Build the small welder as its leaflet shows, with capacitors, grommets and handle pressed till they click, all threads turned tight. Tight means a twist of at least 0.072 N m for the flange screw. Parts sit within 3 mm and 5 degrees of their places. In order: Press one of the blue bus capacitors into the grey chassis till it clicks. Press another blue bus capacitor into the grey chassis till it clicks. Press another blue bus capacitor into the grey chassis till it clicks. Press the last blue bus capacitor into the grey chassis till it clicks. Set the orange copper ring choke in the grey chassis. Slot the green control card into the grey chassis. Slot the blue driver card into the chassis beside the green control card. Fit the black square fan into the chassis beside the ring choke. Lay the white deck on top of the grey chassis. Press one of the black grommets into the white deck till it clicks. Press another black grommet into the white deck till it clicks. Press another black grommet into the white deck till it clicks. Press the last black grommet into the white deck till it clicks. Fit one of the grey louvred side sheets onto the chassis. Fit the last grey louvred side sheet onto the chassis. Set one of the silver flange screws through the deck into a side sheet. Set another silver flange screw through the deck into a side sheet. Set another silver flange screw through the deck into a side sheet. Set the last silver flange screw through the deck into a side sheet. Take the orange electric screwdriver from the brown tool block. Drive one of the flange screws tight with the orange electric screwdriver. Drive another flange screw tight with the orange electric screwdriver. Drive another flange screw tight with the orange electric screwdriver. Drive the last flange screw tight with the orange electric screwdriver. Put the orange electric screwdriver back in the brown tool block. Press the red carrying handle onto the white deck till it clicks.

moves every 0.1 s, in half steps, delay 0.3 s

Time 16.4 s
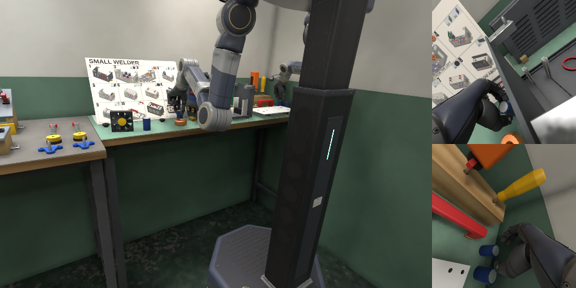C519 R608553646535593512469500595042t515518624i523576625m506575625r490540566l479539560e643510551 L457560528500600500555500416026t515473625i523433625m506433625r490460566l479461560e497545442

Lt500498500i500502500m500501500
Lt501487497i500506498m500506498r500500498l500500498
Lt502481495i499507497m499508497r500500497l501500497
Li499508497
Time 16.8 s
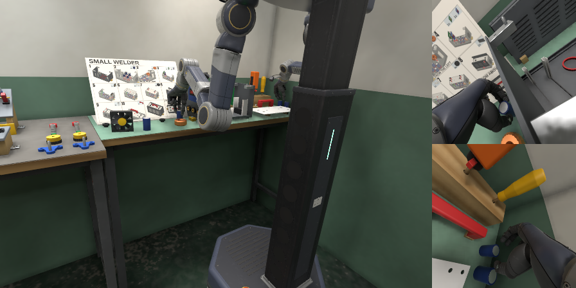C519 R608553646535593512469500595042t515518624i523576625m506575625r490540566l479539560e643510551 L457560528500600500555500416027t515476625i524436626m506432625r490460566l479461560e497545442

Lt502481494i498510497m499508497r500500497l501499497
L499488497t503478493i498512496m500509496r500500497
L499472497m500510496l500500498
L499448497i498513496r500500497l500500498
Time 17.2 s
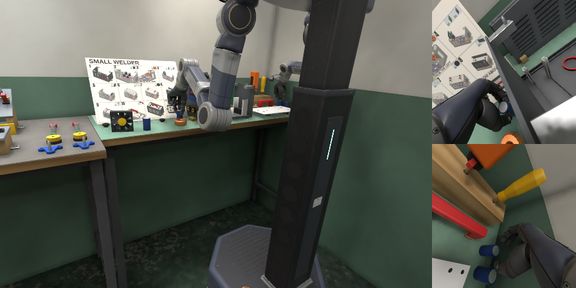C519 R608553646535593512469500595042t515518624i523576625m506575625r490540566l479539560e643510551 L457560528500600500555500416023t515473624i524436625m506434625r490460563l479461557e497545442

L499428497t502478493l500500498
L499410497
L501400498t502476492r500499497l500499498e394456529
L503396499t503473490i498515495m500512496l500499498
